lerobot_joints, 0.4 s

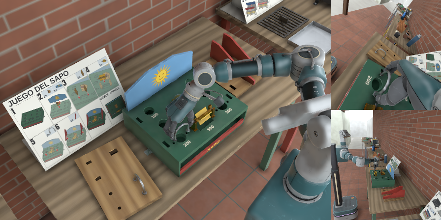R joints 83 62 -93 105 108 -53 -42, 491 -151 150, -1 0 -100, 24 97 -1, 63, tips 15 7 125, 24 88 125, 6 81 125, -10 43 56, -22 42 51. Torso joints 680. Base. Camera 36 442 1152, 42 -48 -77, -76 -65 -1
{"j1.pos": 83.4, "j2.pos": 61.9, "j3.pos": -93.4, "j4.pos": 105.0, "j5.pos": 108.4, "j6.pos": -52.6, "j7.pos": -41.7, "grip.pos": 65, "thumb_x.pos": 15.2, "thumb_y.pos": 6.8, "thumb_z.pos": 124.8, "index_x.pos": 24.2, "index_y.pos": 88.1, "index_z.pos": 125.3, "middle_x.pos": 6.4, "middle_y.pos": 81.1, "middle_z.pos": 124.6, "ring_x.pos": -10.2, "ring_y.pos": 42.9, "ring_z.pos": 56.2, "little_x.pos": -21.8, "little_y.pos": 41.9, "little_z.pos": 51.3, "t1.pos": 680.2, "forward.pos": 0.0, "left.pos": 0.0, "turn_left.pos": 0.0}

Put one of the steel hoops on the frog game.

{"j1.pos": 83.4, "j2.pos": 61.9, "j3.pos": -93.4, "j4.pos": 105.0, "j5.pos": 108.4, "j6.pos": -52.7, "j7.pos": -41.6, "grip.pos": 68, "thumb_x.pos": 15.0, "thumb_y.pos": 5.8, "thumb_z.pos": 124.8, "index_x.pos": 24.2, "index_y.pos": 89.2, "index_z.pos": 125.3, "middle_x.pos": 6.4, "middle_y.pos": 83.1, "middle_z.pos": 124.6, "ring_x.pos": -10.6, "ring_y.pos": 42.5, "ring_z.pos": 55.7, "little_x.pos": -21.1, "little_y.pos": 41.0, "little_z.pos": 52.1, "t1.pos": 680.2, "forward.pos": 0.0, "left.pos": 0.0, "turn_left.pos": 0.0}
